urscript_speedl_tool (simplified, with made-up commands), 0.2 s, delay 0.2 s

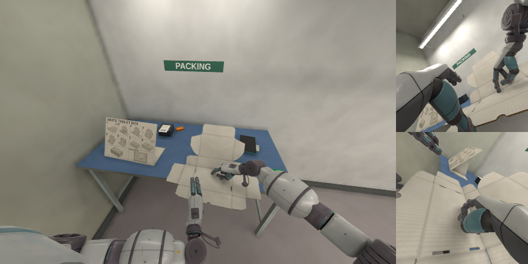R 169 749 526, -12 99 9, -77 -15 62, 0, tips 44 95 117, 41 137 149, 7 50 80. L -11 680 390, -7 53 85, 5 85 -52, 119, tips 21 14 151, 30 -130 153, 6 -130 155. Base. Head 17 36. Camera 1551, 0 58 81, 100 0 0

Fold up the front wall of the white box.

right: speedl(in_tool([-0.002, 0.002, 0.001, 0.00, 0.00, 0.00]), a=5)
right: rq_move(255)
right: set_thumb([0.000, 0.000, 0.000])
right: set_index([0.000, 0.000, 0.000])
right: set_middle([0.000, 0.000, 0.000])
left: speedl(in_tool([0.024, 0.004, 0.034, 0.03, -0.01, 0.00]), a=5)
left: rq_move(0)
left: set_thumb([0.000, 0.000, 0.000])
left: set_index([0.000, 0.000, 0.000])
left: set_middle([0.000, 0.000, 0.000])
set_base([0.000, 0.000, 0.00])
set_head([0.00, 0.00])
